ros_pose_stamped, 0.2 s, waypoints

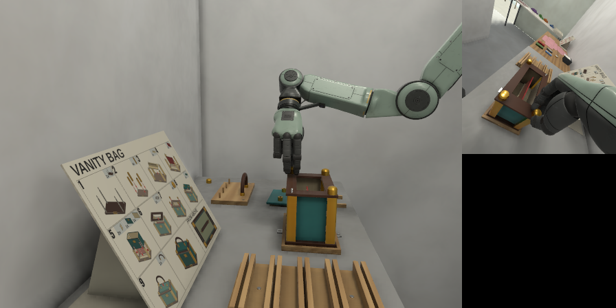R 608 130 155, 0 0 -100, -15 99 0, 11, tips 19 39 148, 32 69 150, 8 70 149, -13 48 76. Base. Camera 389 1086 373, 38 -91 -18, -92 -39 -1
pose: {position: {x: 0.6080, y: 0.1298, z: 0.1552}, orientation: {x: 0.074, y: -0.997, z: 0.002, w: 0.000}}
gripper: {position: 0.0111}
thumb: {thumb_x: 0.0194, thumb_y: 0.0394, thumb_z: 0.1484}
index: {index_x: 0.0315, index_y: 0.0692, index_z: 0.1501}
middle: {middle_x: 0.0076, middle_y: 0.0701, middle_z: 0.1494}
ring: {ring_x: -0.0134, ring_y: 0.0484, ring_z: 0.0762}
base: {forward: 0.0000, left: 0.0000, turn_left: 0.000}

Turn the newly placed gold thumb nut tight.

pose: {position: {x: 0.6081, y: 0.1298, z: 0.1561}, orientation: {x: -0.079, y: -0.997, z: 0.002, w: 0.001}}
gripper: {position: 0.0001}
thumb: {thumb_x: 0.0215, thumb_y: 0.0559, thumb_z: 0.1437}
index: {index_x: 0.0295, index_y: 0.0595, index_z: 0.1473}
middle: {middle_x: 0.0073, middle_y: 0.0638, middle_z: 0.1468}
ring: {ring_x: -0.0135, ring_y: 0.0484, ring_z: 0.0732}
